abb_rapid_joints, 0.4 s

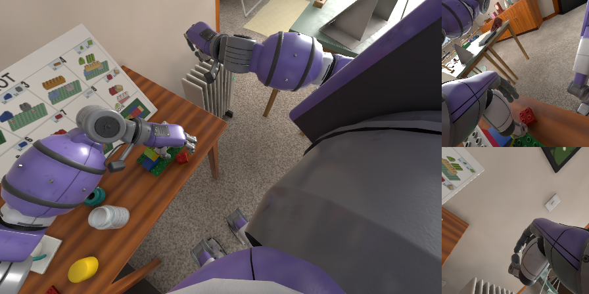R joints 36 59 -29 116 -3 -44 58, 562 -298 162, 56 -12 -82, 83 8 55, 0, tips 18 38 106, 19 56 108, 6 43 74, -10 40 66. L joints 69 23 -70 101 77 -70 -46, 352 -64 62, 0 0 -100, 37 93 0, 53, tips 15 -13 124, 24 -81 125, 7 -81 125, -10 -40 66. Torso joints 455. Base. Head -40 66. Camera 122 -38 537, 31 -26 -91, -64 -77 0
T_ROB_R: MoveAbsJ [36.2,58.7,-29.4,115.5,-3.4,-43.9,57.8], vmax, fine, tool0;
T_ROB_R: g_MoveTo 0.0;
T_ROB_R: Set_thumb [17.9,37.8,106.5];
T_ROB_R: Set_index [18.8,56.5,107.6];
T_ROB_R: Set_middle [6.4,43.3,74.5];
T_ROB_R: Set_ring [-9.8,40.0,65.9];
T_ROB_L: MoveAbsJ [69.0,22.7,-69.7,101.2,76.6,-70.1,-46.4], vmax, fine, tool0;
T_ROB_L: g_MoveTo 53.0;
T_ROB_L: Set_thumb [14.9,-12.7,124.4];
T_ROB_L: Set_index [23.6,-80.7,125.2];
T_ROB_L: Set_middle [6.6,-80.6,125.1];
T_ROB_L: Set_ring [-10.2,-40.3,66.1];
Set_torso [454.7];
Set_base [0.0,0.0,0.0];
Set_head [-39.9,66.0];

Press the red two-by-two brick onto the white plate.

T_ROB_R: Set_thumb [18.0,37.7,106.6];
T_ROB_R: Set_index [18.7,56.4,107.6];
T_ROB_R: Set_middle [6.3,43.3,74.7];
T_ROB_R: Set_ring [-9.8,40.0,66.0];
T_ROB_L: MoveAbsJ [66.0,22.5,-70.9,97.0,75.2,-67.1,-50.8], vmax, fine, tool0;
T_ROB_L: g_MoveTo 38.5;
T_ROB_L: Set_thumb [15.0,-20.1,124.4];
T_ROB_L: Set_index [23.6,-72.4,125.2];
T_ROB_L: Set_middle [6.6,-72.3,125.0];
T_ROB_L: Set_ring [-10.2,-40.4,65.4];
Set_base [-0.1,0.1,0.0];
